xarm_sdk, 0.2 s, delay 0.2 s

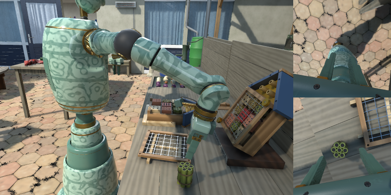R 192 -715 139, -18 16 -97, 68 74 -1, 74. L 343 330 162, 0 -1 -100, 54 -84 1, 29. Base. Camera -208 -1124 514, 47 82 -34, 87 -49 1
right.set_servo_cartesian([191.9, -714.6, 138.6, -179.6, -14.1, 137.4])
right.set_gripper_position(573)
left.set_servo_cartesian([343.2, 329.7, 161.7, 179.7, 0.3, 32.4])
left.set_gripper_position(226)
base.move(0.0, 0.0, 0.0)

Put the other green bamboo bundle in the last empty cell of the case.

right.set_servo_cartesian([188.7, -726.1, 138.2, -179.6, -14.1, 137.0])
left.set_servo_cartesian([343.3, 330.0, 161.5, 179.7, 0.3, 32.4])
base.move(0.1, 0.1, 0.0)
